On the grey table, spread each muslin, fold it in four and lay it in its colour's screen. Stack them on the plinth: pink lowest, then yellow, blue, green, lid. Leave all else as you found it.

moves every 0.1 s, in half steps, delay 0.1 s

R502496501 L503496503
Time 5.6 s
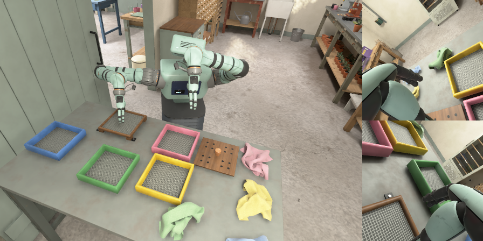C539 R430684485500600500508500400080t513490603i518589604m503590605e383658565 L520631448500600500492500600081t513510603i518411604m503410605e583613500

Re499514489
R502496504e499540479
Re499554473 L500498503
Re502560468
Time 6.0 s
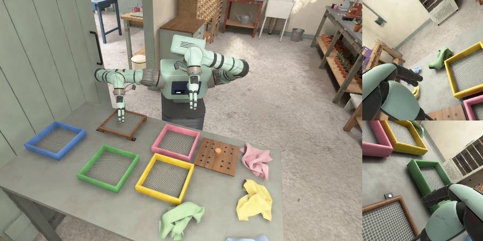C539 R430684485500600500508500400080t513490603i518589604m503590605e383662563 L520631448500600500492500600081t513510603i518411604m503410605e583613500

Re505558465
Re509558461
Re512560460
Re516558459
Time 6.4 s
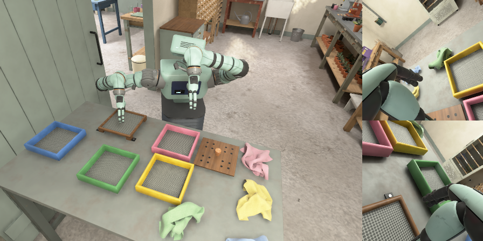C539 R430684485500600500508500400080t513490603i518589604m503590605e384676556 L520631448500600500492500600081t513510603i518411604m503410605e583613500

Re519556454
Re522554454
Re524548455
R511494499t500505501i500495501m500495500e517526460 L516498503
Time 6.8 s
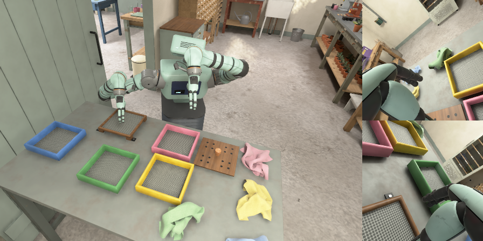C539 R430684485500600500508500400080t513490603i518589604m503590605e388689547 L520631448500600500492500600081t513510603i518411604m503410605e583613500

R528494494500498500500e506498467 L534502502
R547490489500496500500t500504501i500495501m500495500e499476463 L557506500500498500500
R562488484500496500500t500505500i500496500m500495500e498462452 L577510498
R569488481500496500500t500505501i500497501m500499500e501454444 L585512497500498500500
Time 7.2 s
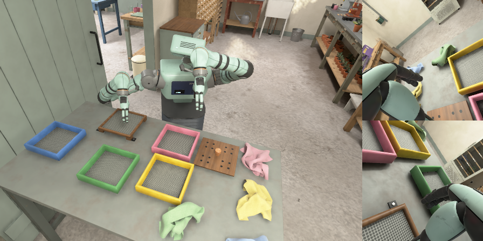C539 R439683482500600500511500401076t513495604i518583606m503584605e390686536 L531633447500600500491500600081t513510603i518411604m503410605e593615500

R570486480500494500500t500515501i500491501m500496500e505454440 L587512498500496500500
R570486480498494499500t500503500i500498500m500499500e512454438 L584512498
R572488481498494499500t500512501i500492501m500495500e515454437 L585510497
R571488483498494499500t500494499i500504499m500499500e520456437 L585510497500498500500
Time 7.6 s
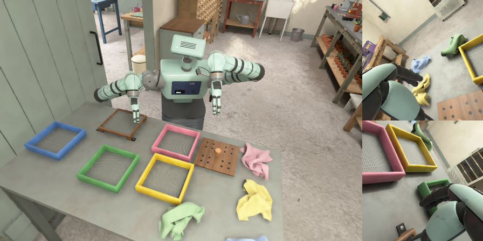C539 R453681478499600501514501401063t513504605i518577606m503581605e390677527 L547636446500600500489500599081t513510603i518411604m503410605e605618502

R571486483498494499500e530464431 L587512498500496500500
R570486480500494497500e541476428 L587512498
R573488480500494497500e548486425 L585512497
R573488480497494497500e555490426 L585512497501496498500
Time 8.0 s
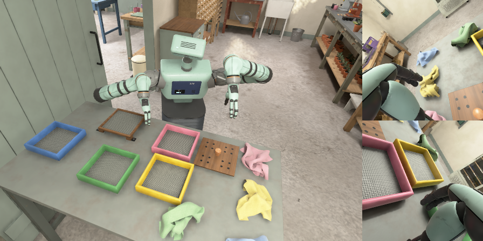C539 R470679472499600501518501402069t513499605i518581605m503580605e399666508 L568640445500600499487501599081t513510603i518411604m503410605e621625509

R572486481497494497500e558494431 L585510497
R572486481500494497500e563498435 L584512498500496500500
R572486481500494497500e568504439 L584510498
R571488483498494499500e571510444 L584512498500498500500
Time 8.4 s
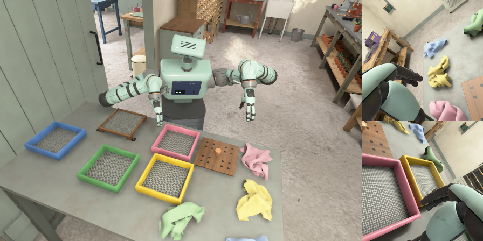C539 R483677468499600500522500402069t513499604i518581605m503580605e409663497 L585643444500600500485500599081t513510603i518411604m503410605e629629514

R572490481498494499500e569504450 L582512497500498500500
R573494480500494497500 L575512499
R574500478500494497500 L562516499500498500500
R577504478498494499500 L551516500
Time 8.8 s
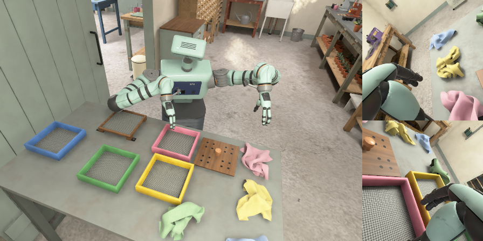C539 R501676462500600500526501404069t513499604i518581605m503580605e427663484 L604647442499600500484500599081t513510603i518411604m503410605e638635522

R579508479498494499500e581526470 L547518502
R580510477498494499500e583534477 L544518502
R580510477498492499500e582534482 L543518504
R580510477500492497500e581534489 L544518502
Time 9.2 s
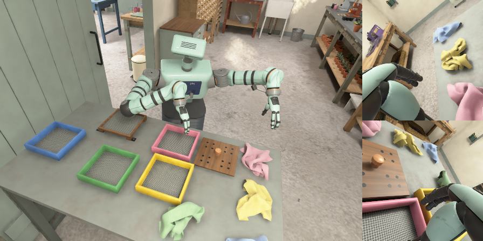C539 R519679456499600500531501405069t513498604i518581605m503580605e445667478 L614652442499600500483500599081t513510603i518411604m503410605e641637527

R579512476500494497500e580534493 L543518501
R579510476497494497500e581530499 L543516501
R577510478497494497500e578528502 L544518502
R577510478498494499500e577522506 L542516503
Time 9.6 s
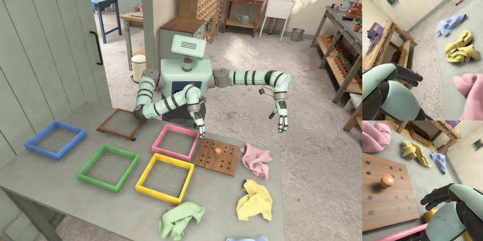C539 R537681450499600500535501406069t513498604i518581605m503580605e463671477 L625657442499600500483500599081t513510603i518411604m503410605e644640531

R579512476498494499500 L542518503
R579510476498494496500 L544518502
R579510476498492496500 L544516502
R566508479 L537514502
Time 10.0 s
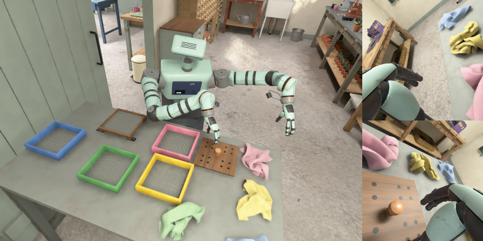C539 R553684445499600501539501408069t513498604i518581605m503580605e475672478 L633661442499600500483500599081t513510603i518411604m503410605e645641533

R545504485498496499500 L524510502
R525502492 L513502503
R507500498 L503498503
hold
